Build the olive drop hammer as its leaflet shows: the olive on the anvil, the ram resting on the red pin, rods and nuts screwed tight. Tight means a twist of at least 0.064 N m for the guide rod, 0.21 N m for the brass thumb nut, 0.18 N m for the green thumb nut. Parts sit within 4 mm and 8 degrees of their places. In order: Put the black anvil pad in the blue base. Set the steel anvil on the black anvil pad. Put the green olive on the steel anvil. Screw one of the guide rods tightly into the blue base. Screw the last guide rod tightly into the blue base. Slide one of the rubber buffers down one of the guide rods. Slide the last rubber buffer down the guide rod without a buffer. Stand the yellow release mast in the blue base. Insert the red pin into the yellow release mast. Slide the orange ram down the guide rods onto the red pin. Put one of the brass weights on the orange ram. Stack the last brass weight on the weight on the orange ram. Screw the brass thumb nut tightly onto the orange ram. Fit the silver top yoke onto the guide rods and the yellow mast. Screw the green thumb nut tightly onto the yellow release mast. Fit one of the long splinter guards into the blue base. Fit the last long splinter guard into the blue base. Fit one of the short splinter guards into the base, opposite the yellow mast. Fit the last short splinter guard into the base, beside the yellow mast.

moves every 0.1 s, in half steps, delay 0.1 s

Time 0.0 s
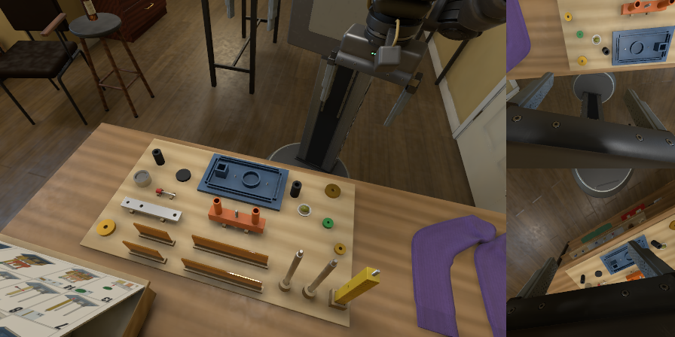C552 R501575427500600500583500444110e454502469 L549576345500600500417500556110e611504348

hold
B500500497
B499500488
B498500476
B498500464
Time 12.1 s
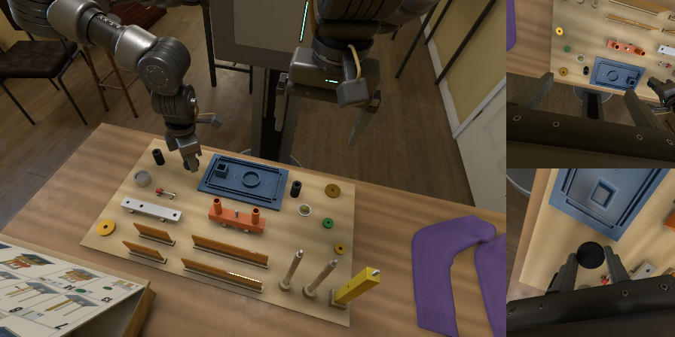C552 R468640363500600500541500409041e415545379 L528576329500600500404500527110e586504351

R639496486500520500500
R636520485499520498500
R621536488499518498500
R594542491497514500500
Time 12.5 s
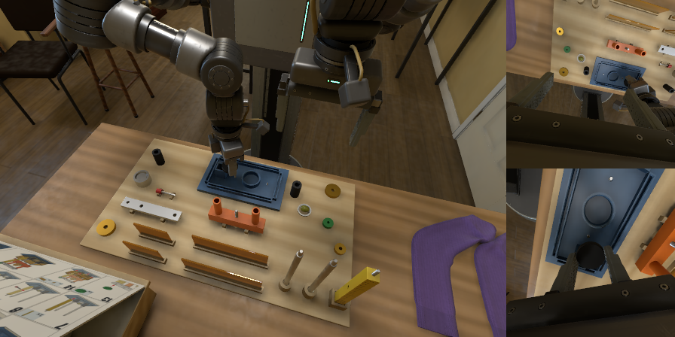C552 R492641360500600500530500405041e434546371 L528576329500600500404500527110e586504351

R563536492497510500500
R531522495
hold
R500500500
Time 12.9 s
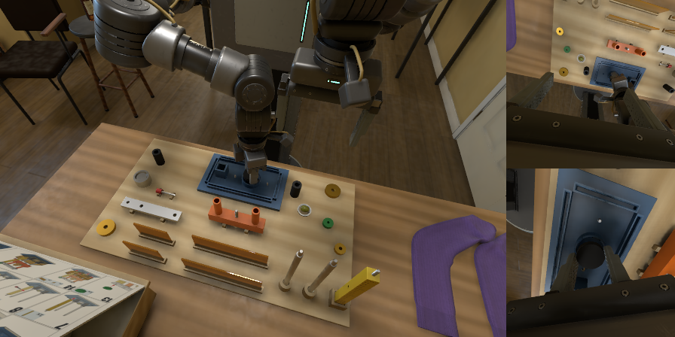C552 R503647359500600499524499403041e448553368 L528576329500600500404500527110e586504351

hold
hold
hold
R501504502502500499500
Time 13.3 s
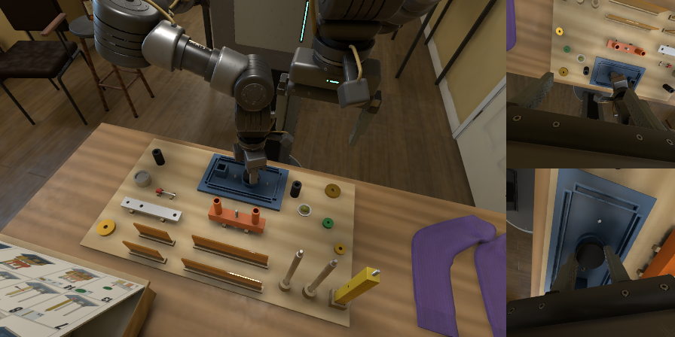C552 R503647359500600499524499403041e448553368 L528576329500600500404500527110e586504351

R501510502503500498500
R500514500
R502514499
R502508499
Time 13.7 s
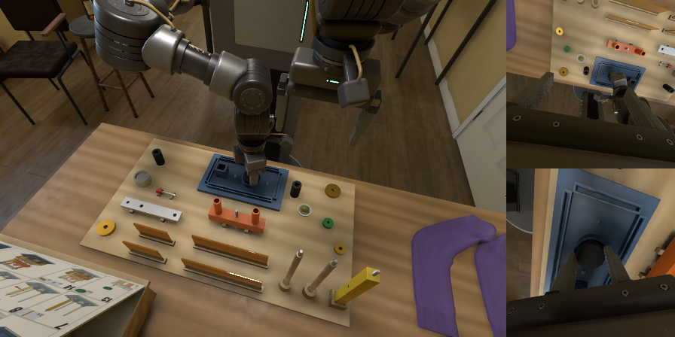C552 R503649359501600501524501403041e448555367 L528576329500600500404500527110e586504351

hold
hold
hold
R500500500500500500521
hold
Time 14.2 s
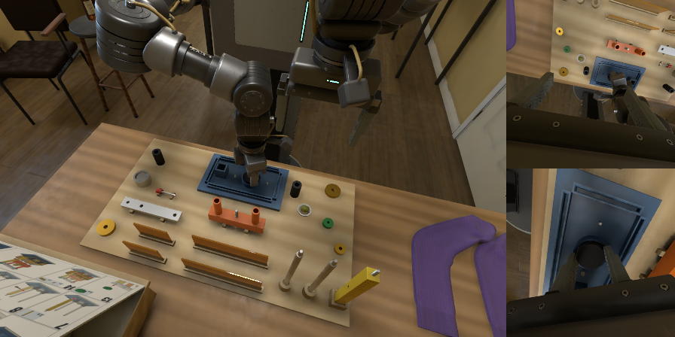C552 R503650359501600501524500403045e448555367 L528576329500600500404500527110e586504351

hold
hold
hold
hold
R494472502
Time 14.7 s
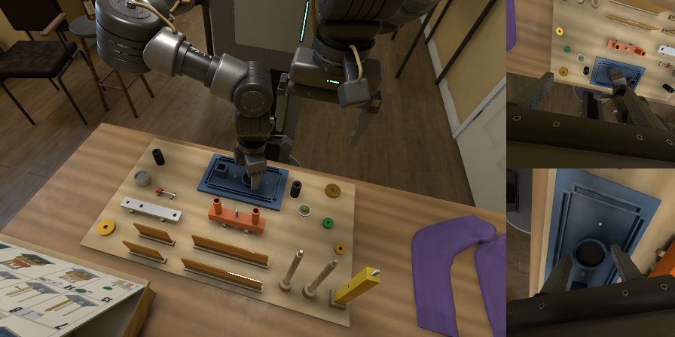C552 R503650359501600501524500403062e448555367 L528576329500600500404500527110e586504351

R483448500
R444446500
R402466500
R368482500
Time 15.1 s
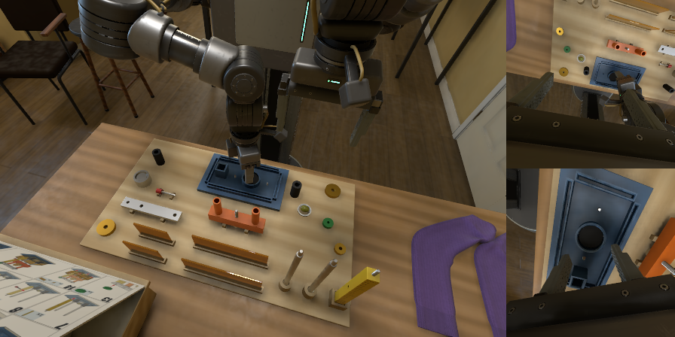C552 R494641359501600500524500403062e438548370 L529576329500600500404500527110e586504351

R354490500
R347496502e371484553
R352500501500500503500
R354502500
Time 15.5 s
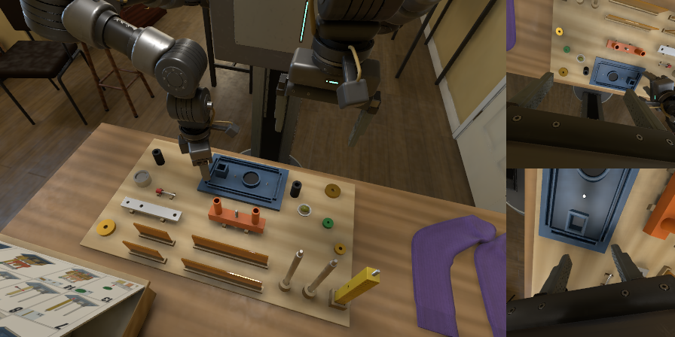C552 R464640359501600500524500403062e412545380 L528576329500600500404500528110e586504351

R354506500
R354512500
R361516500
R388516500
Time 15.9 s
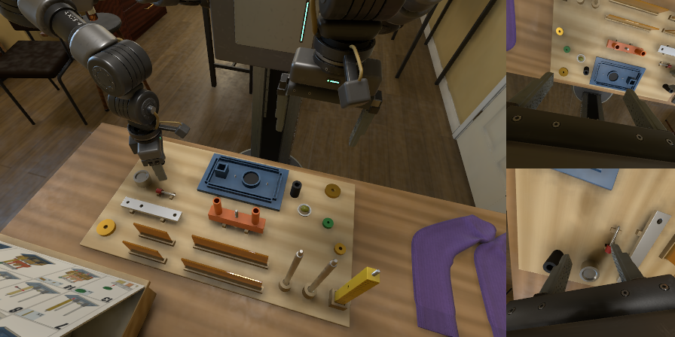C552 R435642359501600500524500403062e393547395 L528576329500600500404500527110e586504351

R421512502
R460506499
hold
R500500500
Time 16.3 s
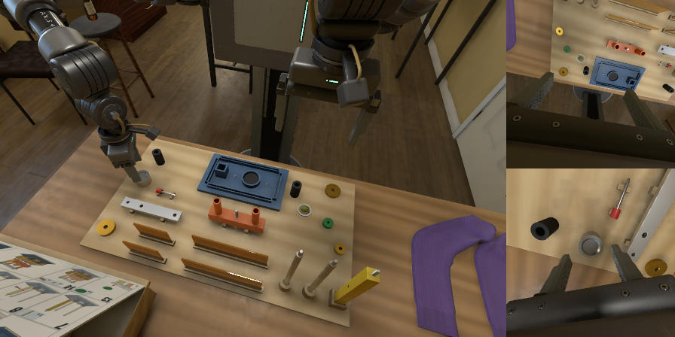C552 R425644360501600500524500403062e387548400 L528576329500600500404500527110e586504351

hold
hold
R500522500e505504494
R501544502e505520489
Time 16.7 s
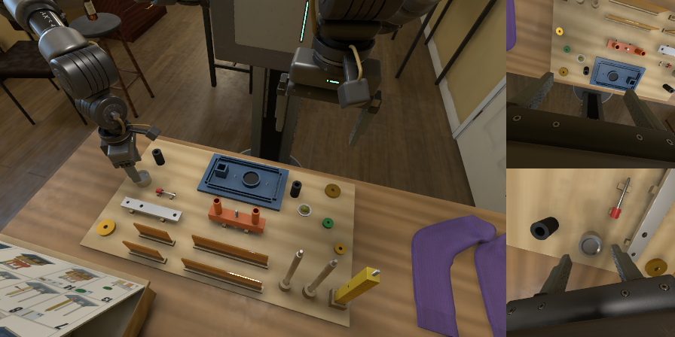C552 R425644360500600500524500403062e387548400 L528576329500600500404500527110e586504351

R501556502e505532489
R500552500e503536490
R500536500
hold
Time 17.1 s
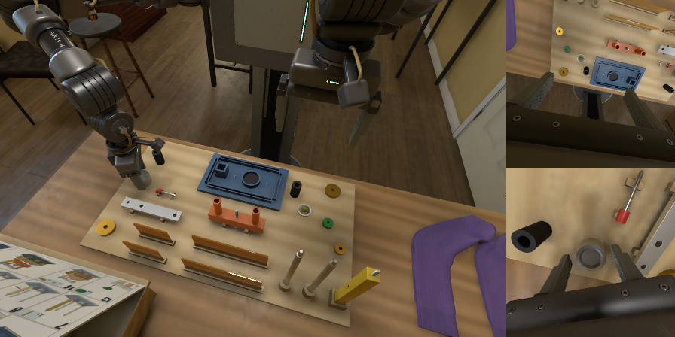C552 R425655360500600501524500403062e388555398 L528576328500600500404500527110e586503351

R500502500498500501500
hold
R500498500
R500498500500500500475
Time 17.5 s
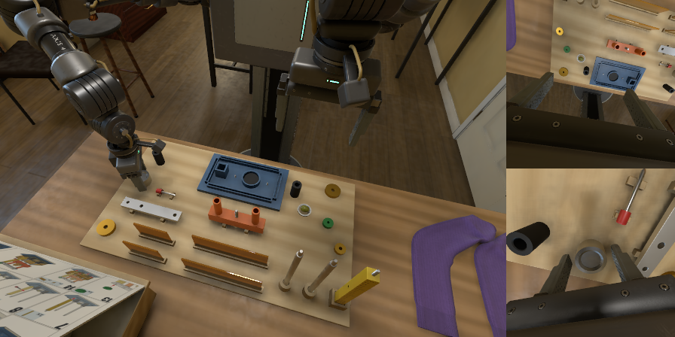C552 R425655360500600500524500403062e388555398 L528576329500600500404500527110e586504351

hold
hold
hold
hold
R501500502500500500493
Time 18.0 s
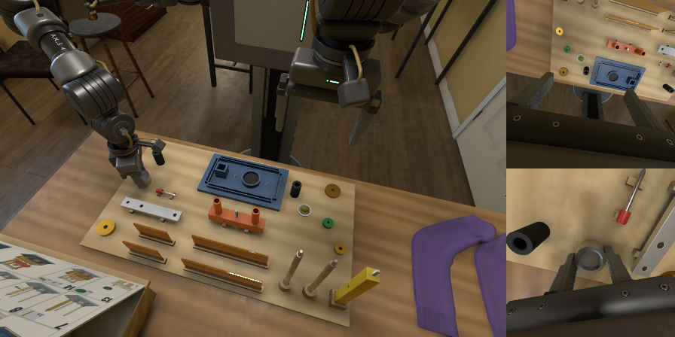C552 R425655360500600500524500403043e388555398 L528576329500600500404500527110e586504351

R501500502500500500504
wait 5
R500476500
R500454500
R502440499
R503444500
